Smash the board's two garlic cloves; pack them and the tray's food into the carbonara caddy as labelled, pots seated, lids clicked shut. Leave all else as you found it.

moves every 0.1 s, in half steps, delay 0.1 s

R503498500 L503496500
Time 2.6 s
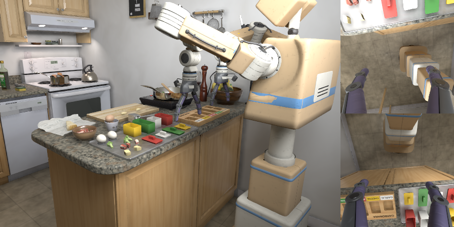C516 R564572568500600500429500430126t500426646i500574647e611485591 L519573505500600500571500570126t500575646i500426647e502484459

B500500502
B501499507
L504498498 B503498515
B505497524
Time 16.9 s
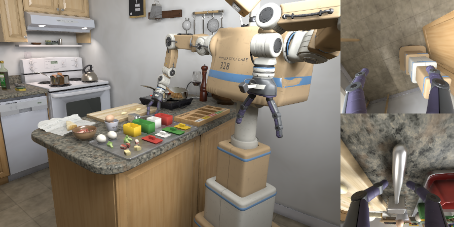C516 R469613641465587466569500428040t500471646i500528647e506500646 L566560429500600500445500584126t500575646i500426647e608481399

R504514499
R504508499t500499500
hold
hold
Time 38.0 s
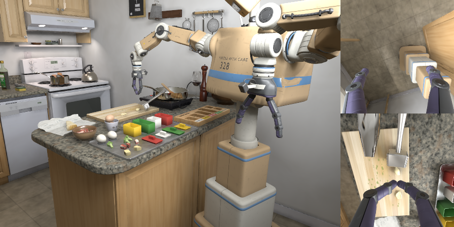C516 R444579662500600500571500429000t500493647i500507648e492484630 L566560429500600500445500584126t500575646i500426647e608481399

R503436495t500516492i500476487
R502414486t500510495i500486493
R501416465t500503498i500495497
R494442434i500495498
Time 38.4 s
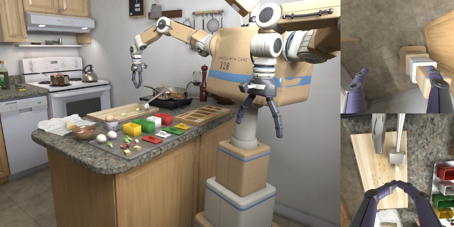C516 R444565659500600500571500429000t500494646i500505647e494473627 L566560429500600500445500584126t500575646i500426647e608481399

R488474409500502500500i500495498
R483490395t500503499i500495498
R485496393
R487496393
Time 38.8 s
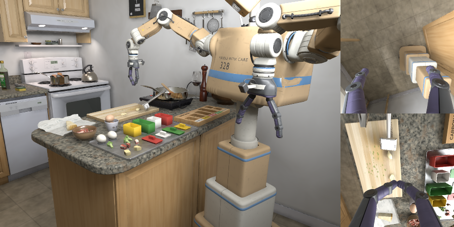C516 R440562639500600501570501429000t500493646i500506647e493466620 L566560429500600500445500584126t500575646i500426647e608481399

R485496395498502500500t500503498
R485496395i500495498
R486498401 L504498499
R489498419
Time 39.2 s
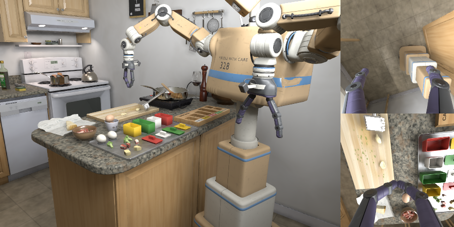C516 R437562619500600500570500428000t500493646i500506647e491464614 L566560429500600500445500584126t500575646i500426647e608481399

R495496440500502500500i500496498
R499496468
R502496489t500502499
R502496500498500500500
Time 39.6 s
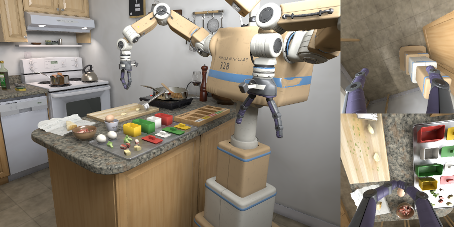C516 R435562609500600501569501428000t500493646i500506647e489463608 L566560429500600500445500584126t500575646i500426647e608481399

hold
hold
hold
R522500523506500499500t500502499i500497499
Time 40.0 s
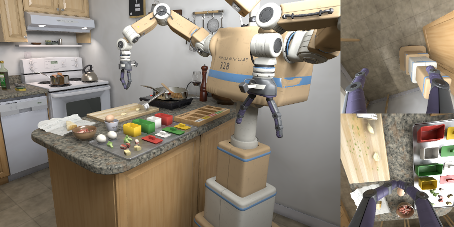C516 R435562609500600500569500428000t500492646i500506647e489463608 L566560429500600500445500584126t500575646i500426647e608481399

R542504548512500496500t500494500i500505500
R558506570515500494500t500484500i500517500
R565508581519500493500t500479500i500523500e516492522
R571510588523500492500
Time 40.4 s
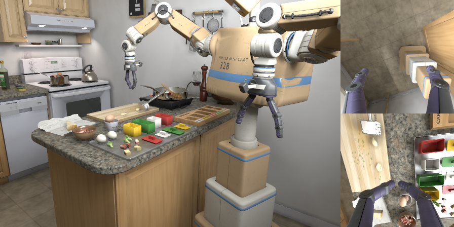C516 R444563620503600508569504428014t500483646i500513647e491462611 L566560429500600500445500584126t500575646i500426647e608481399

R573510588523498492500t500492500i500511500
R573508588523500492500t500498500
R572508586523500492500i500501500
R572510586523500492500t500501500
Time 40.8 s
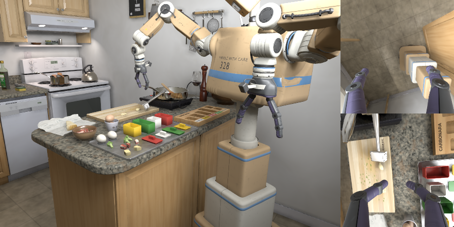C516 R460566641509596526570512429041t500471646i500528647e496460617 L566560429500600500445500584126t500575646i500426647e608481399

R571510588521500493500
R573510590523500492500i500499500
R573510588523500492500t500501500
R570510586523500492500e497514509
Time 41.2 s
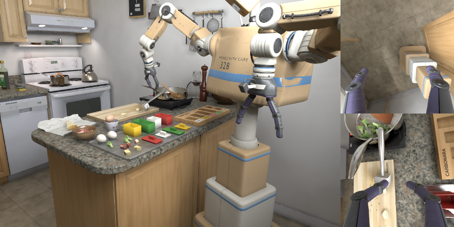C516 R474569660514590540571519432039t500472646i500528647e498461621 L566560429500600500445500584126t500575646i500426647e608481399

R568510582521500493500e495516509
R560508574519500493500
R548504557515500496500
R529500532
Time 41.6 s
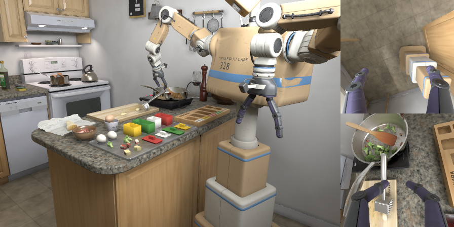C516 R486571676518584551572525435038t500472646i500527647e497464624 L566560429500600500445500584126t500575646i500426647e608481399

R512498510
hold
hold
hold
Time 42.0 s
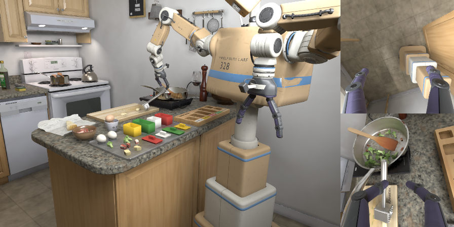C516 R487571677518583552572525435038t500472646i500527647e498464624 L566560429500600500445500584126t500575646i500426647e608481399

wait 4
R502498500
hold
hold
hold
R495502495497496507500t500502500i500496499
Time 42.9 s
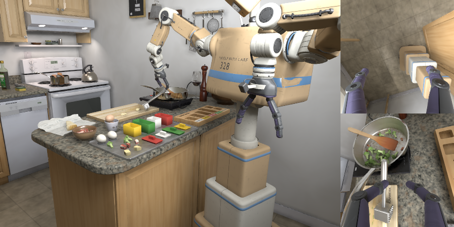C516 R487572677518583552572525435038t500472646i500527647e497465624 L566560429500600500445500584126t500575646i500426647e608481399

R484506490492490515500t500507498i500488497
R475512486487486522500t500503499i500495499
R471516484484486527500t500508498i500488497
R467518483482484529500t500498502i500505502
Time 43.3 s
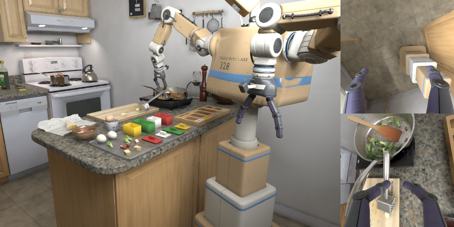C516 R482574675505588548573529439026t500477645i500520645e501463626 L566560429500600500445500584126t500575646i500426647e608481399

R465518481482482529500i500505502
R465518483482482529500
R466520487482484529500t500498500
R463532498486488525500
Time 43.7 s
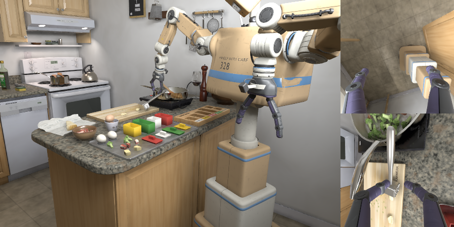C516 R474579671481592535574537443031t500475646i500524647e507463633 L566560429500600500445500584126t500575646i500426647e608481399

R459544509491492518500
R462548518
R469546521499498504500
R486526514
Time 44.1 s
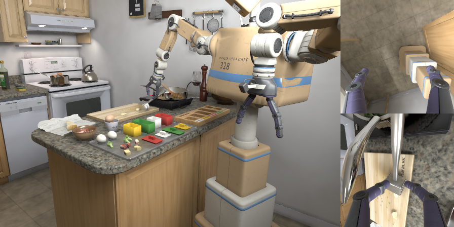C516 R464590674471591529572541444033t500475646i500524647e507475640 L566560429500600500445500584126t500575646i500426647e608481399

hold
hold
R504496499
hold
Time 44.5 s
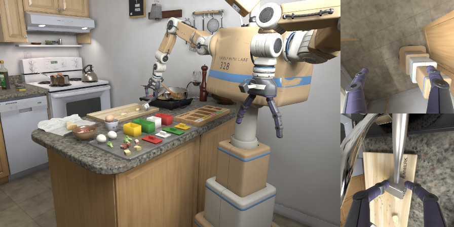C516 R464590675470591529572541445033t500475646i500524647e507476641 L566560429500600500445500584126t500575646i500426647e608481399

hold
hold
hold
R499512504
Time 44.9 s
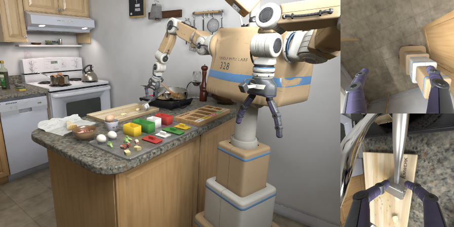C516 R464591675470591529572541445033t500475646i500524647e507476641 L566560429500600500445500584126t500575646i500426647e608481399

R493528509
R490536512500498500500
R490532512
R495518509
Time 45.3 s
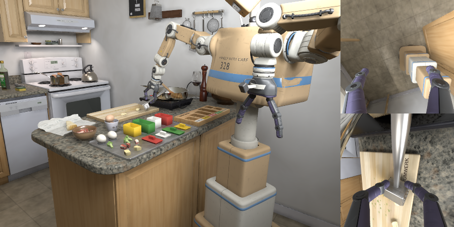C516 R461598677470591528573541445033t500475646i500524647e505484643 L566560429500600500445500584126t500575646i500426647e608481399

hold
hold
hold
Rt500505500i500495500
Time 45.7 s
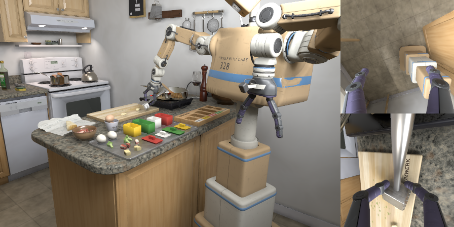C516 R461599677470591528573541445033t500475646i500524647e505485643 L566560429500600500445500584126t500575646i500426647e608481399

hold
Rt500505500i500495500
Rt500505500i500495500
Rt500505500i500495500
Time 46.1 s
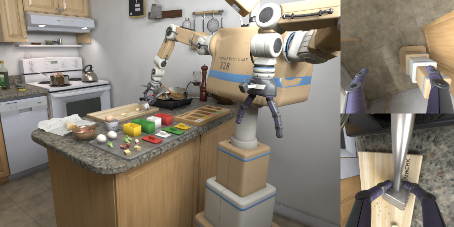C516 R461599677470591528573541445022t500481646i500519647e505485643 L566560429500600500445500584126t500575646i500426647e608481399

Rt500505500i500495500
Rt500505500i500494500
Rt500499500i500497500
Rt500508497i500487495
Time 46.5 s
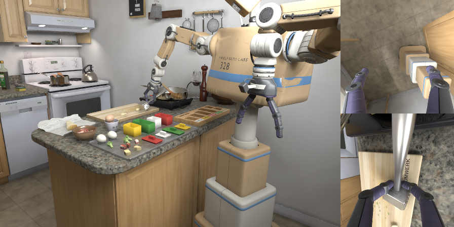C516 R461599677470591529573541445014t500484646i500515648e505485643 L566560429500600500445500584126t500575646i500426647e608481399

Rt500517492i500475487
Rt500524488i500467480
hold
Ri500467481
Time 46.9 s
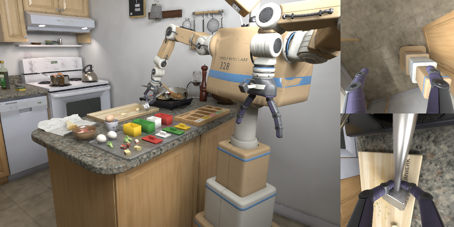C516 R461599677470591528573541445011t500486645i500513646e505485643 L566560429500600500445500584126t500575646i500426647e608481399

Rt500522489
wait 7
R502490500
R502484500
R502478498
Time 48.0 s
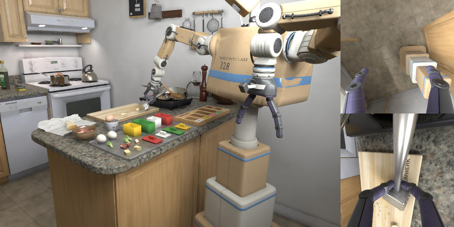C516 R461598677470591529573541445010t500486645i500513646e505484643 L566560429500600500445500584126t500575646i500426647e608481399

R504476497
R504480499
hold
R504494499
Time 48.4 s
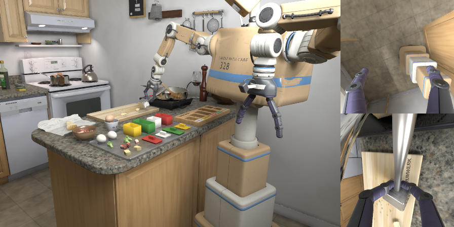C516 R461595677470591529573541445010t500486645i500513646e506482642 L566560429500600500445500584126t500575646i500426647e608481399

hold
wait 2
R513490478
R521486454
R525484437
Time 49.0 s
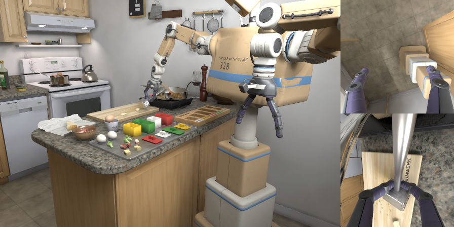C516 R462594675470591529573541445010t500486645i500513646e506479641 L566560429500600500445500584126t500575646i500426647e608481399

R524486433500500502500
R517492430497500505500
R507500428491498509500
R492510424486496516500
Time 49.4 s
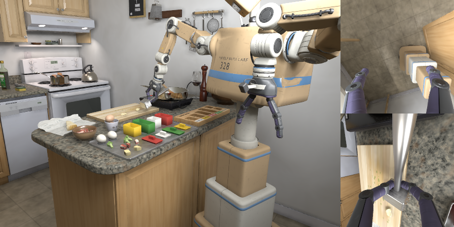C516 R466593661468590528572543445010t500486645i500513646e507476641 L566560429500600500445500584126t500575646i500426647e608481399

R482518422483496521500
R476522423481496523500
R472524423480496525500
R474524423480496525500
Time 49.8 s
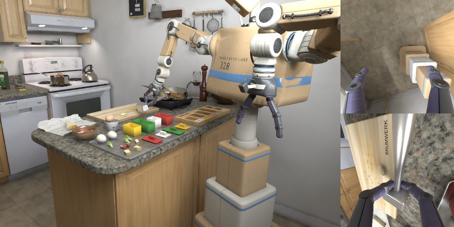C516 R461597644454587516567546442010t500486645i500513646e507483643 L566560429500600500445500584126t500575646i500426647e608481399

R474522425482496525500
R477522433483496523500
R481524442485496521500
R488526461490496514500
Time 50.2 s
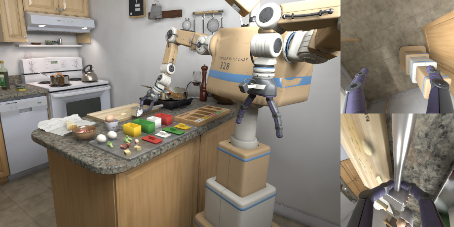C516 R454603629439579504560549437010t500486645i500513646e506495645 L566560429500600500445500584126t500575646i500426647e608481399

R497528478
R500530490498500502500
R501528496
R504516499
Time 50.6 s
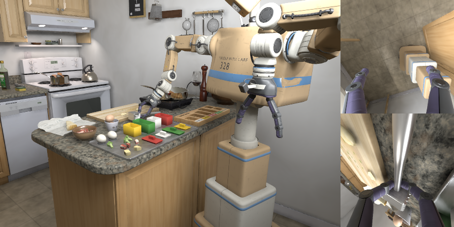C516 R453610625436577501559549436010t500486645i500513646e505503645 L566560429500600500445500584126t500575646i500426647e608481399

hold
hold
hold
Rt500512495i500482492
Rt500501500i500499500
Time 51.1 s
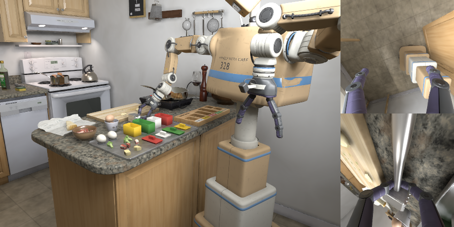C516 R453611625436577501559550436011t500486645i500513646e505504645 L566560429500600500445500584126t500575646i500426647e608481399

Rt500498500i500502500
Rt500496500i500504500
Rt500491500i500510500
R502498500t500490500i500510500
Rt500493500i500507500
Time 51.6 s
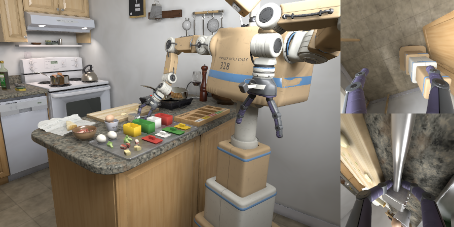C516 R453612625436577501559549436028t500477646i500521647e505504645 L566560429500600500445500584126t500575646i500426647e608481399

Rt500498500
hold
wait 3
R510486500
R524470500
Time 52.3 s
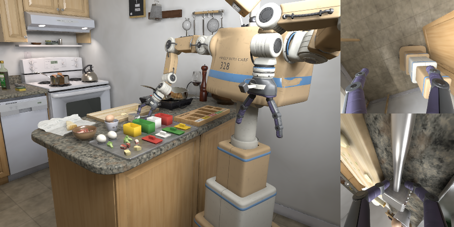C516 R453611625436577501559549436033t500475646i500524646e505503645 L566560429500600500445500584126t500575646i500426647e608481399

R535460503
R537458506500500498500
R530464509498500490500
R522474513499502480500
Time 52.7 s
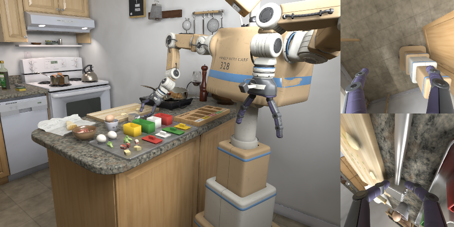C516 R460603626438579500560548436033t500475646i500524646e506494645 L566560429500600500445500584126t500575646i500426647e608481399

R517482516498504472500
R513484520499506468500
R514482526498506464500
R515482528498506464500
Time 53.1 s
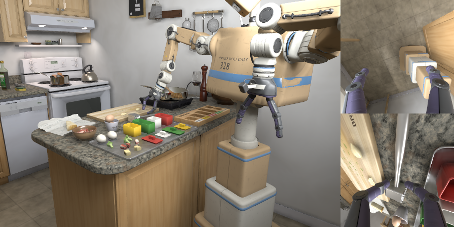C516 R463601630457590501567533433033t500475646i500524646e506483643 L566560429500600500445500584126t500575646i500426647e608481399

R514484526498506464500
R514486526498506464500
R512484526499506466500
R514484526499506466500
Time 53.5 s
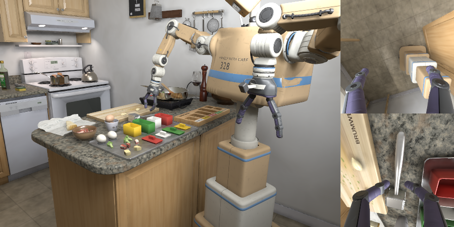C516 R466598636481598501570515430033t500475646i500524646e506480641 L566560429500600500445500584126t500575646i500426647e608481399

R514486522499504470500
R511490519498504474500
R508492513499502482500
hold
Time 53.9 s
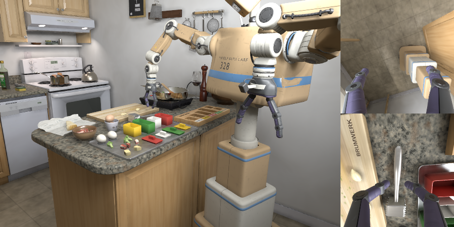C516 R468597640499600500569501428033t500475646i500524646e503481640 L566560429500600500445500584126t500575646i500426647e608481399

hold
hold
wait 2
R504504501493500507500t500496500i500504500
R505514503488500514500
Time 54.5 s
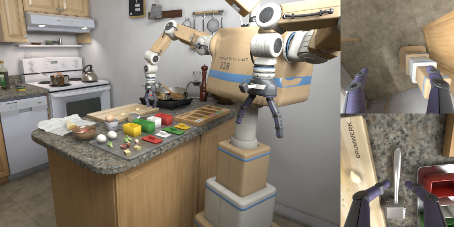C516 R468597640499600500569500428033t500475646i500524646e504481641 L566560429500600500445500584126t500575646i500426647e608481399

R507524505481500519500
R507532505477500524500
R507534505476500526500
R507534505476500526500
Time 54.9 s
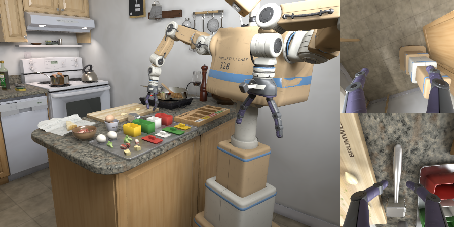C516 R468602641488599488569500428040t500471646i500528646e506483643 L566560429500600500445500584126t500575646i500426647e608481399

R507534503476500526500
R505534503476500526500
R504528501479502523500
R504522499485500519500
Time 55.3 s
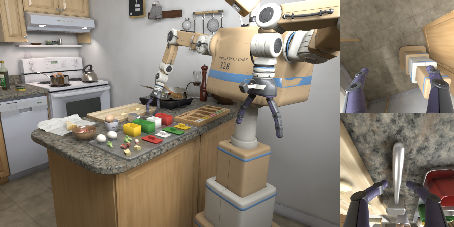C516 R468610641469590470569500428041t500471646i500528646e508496647 L566560429500600500445500584126t500575646i500426647e608481399

R504520497492500511500
R504522497
R502514500
hold
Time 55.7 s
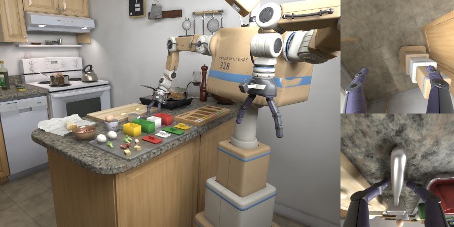C516 R468614641463586465569500428040t500471646i500528646e508502647 L566560429500600500445500584126t500575646i500426647e608481399

hold
hold
hold
R504498499t500504501i500497501
R504488499
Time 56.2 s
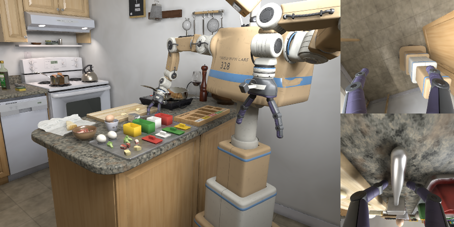C516 R468614641463586465569500428040t500471646i500528646e507502647 L566561429500600500445500584126t500575646i500426647e607481399

R502488500t500505500i500496500
Rt500506500i500495500
Rt500506500i500495500
Rt500505500i500495500
